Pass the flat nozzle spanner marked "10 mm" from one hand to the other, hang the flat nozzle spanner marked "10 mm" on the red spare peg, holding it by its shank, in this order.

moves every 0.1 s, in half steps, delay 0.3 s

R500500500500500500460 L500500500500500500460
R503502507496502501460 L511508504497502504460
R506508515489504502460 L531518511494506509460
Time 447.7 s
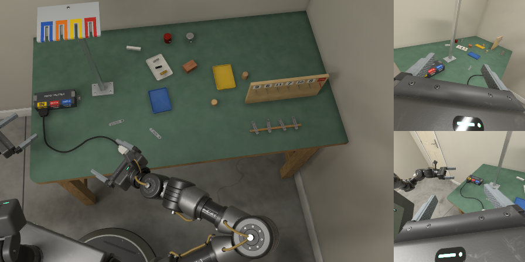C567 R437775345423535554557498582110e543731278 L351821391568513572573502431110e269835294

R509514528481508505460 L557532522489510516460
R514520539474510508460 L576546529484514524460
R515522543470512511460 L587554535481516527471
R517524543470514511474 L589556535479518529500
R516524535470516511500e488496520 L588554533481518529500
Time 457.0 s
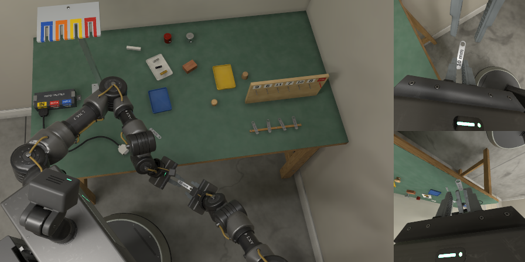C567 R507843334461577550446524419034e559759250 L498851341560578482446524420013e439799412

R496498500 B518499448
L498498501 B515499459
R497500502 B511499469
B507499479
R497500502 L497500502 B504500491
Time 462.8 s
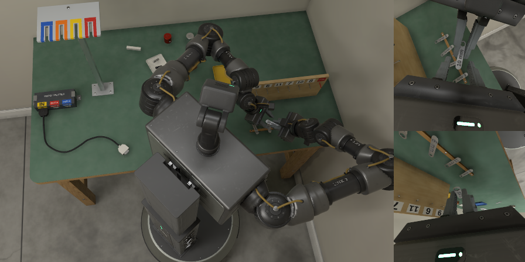C567 R592852406457578546454524415013e654766331 L588851408562578489454524415040e522798473

R516472483504494493500 L488486502e502474508
R529458479506488486500 L480474504e503448512
R540458482510480478500 L470464503e504434513
R544472495511474474500 L466456506e502426514
R544490508513472473500 L464456506e502418514
R539504520513472473500 L467458508e500418513
R538508522515472473500 L471464507e498432509
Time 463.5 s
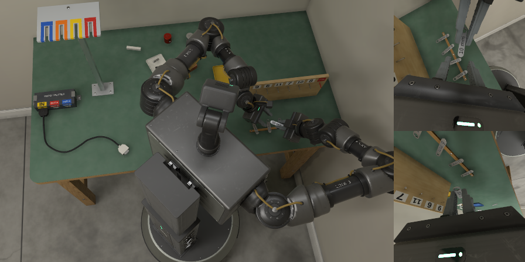C567 R597846403460579546462532413013e655759326 L584847409562578489454524415040e523790475

R538508522514472471500 L476470505e495450504
R538508522514474471500e501510504 L482478503e497458503
R538508522514474471500 L490484501e500468500
R538510522515474473500 Le499484498
R540508523515472473500
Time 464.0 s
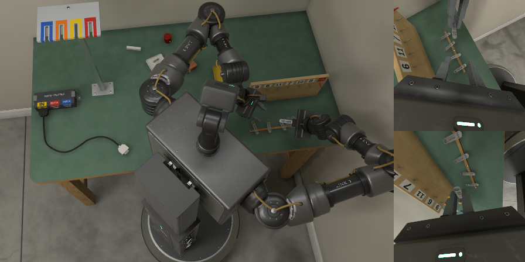C567 R607846407468582547493547412013e654756327 L577838410562578489454524415040e522774478

R538506524514472471500
R536506523514472471500
R536506523514474471500e502514501 L498500501
R538508522515474473500e504524499
R538508522513474473500e504520499 L500500500
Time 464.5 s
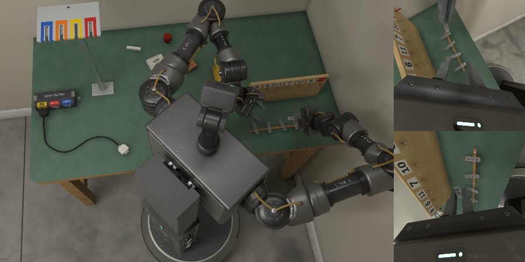C567 R616848412476583550525555420013e654757328 L576836410562578489454524415040e522769477

R538506522515472473500e501510502
R536506523515472473500e499506504
R536506523515472473500e499508504
R537506525514474471500e503522497
R536506523514474471500e505528494
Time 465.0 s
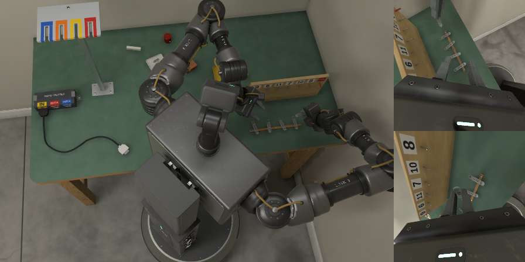C567 R625849418483581555554555436013e654761329 L575836410562578489454524415040e522770478

R538506522514472471500e505528494
R536504523515472473500e502516499
R536506523513472473500e499508504
R534506523513474473500e499510504
R537504525515472473500e503524495
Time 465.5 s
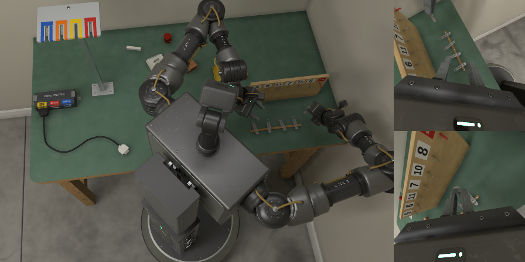C567 R634851424489578562579545458013e655765328 L575836410562578489454524415040e522770478

R536506523515472473500e504532493
R535506521515472473500
R533506526514474471500
R529506533514474471500
R521510542513474473500
